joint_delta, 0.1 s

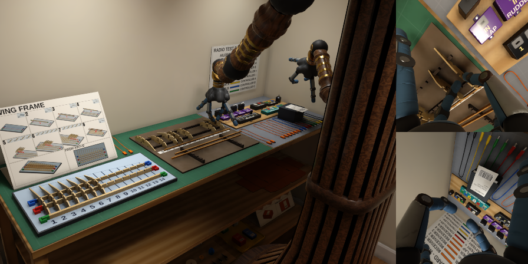R joints 45 -2 -3 125 0 -83 -110, 518 -623 1007, 49 -42 -77, 42 88 -22, 37, tips 0 -29 163, 146 0 157, 0 28 163, -146 0 158. L joints -24 46 -23 39 16 -82 129, 716 -159 817, 0 1 -100, 0 -100 -1, 11, tips 0 15 179, 144 0 159, 0 -15 179, -146 0 158. Torso joints 504. Base. Camera -478 1077 1483, 67 -62 -40, -66 -75 5

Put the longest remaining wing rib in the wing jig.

R500500500500500500500501i500500500m500500500r500500500 L497503501483500514497499i502500498m500501500r500500500 B500500500
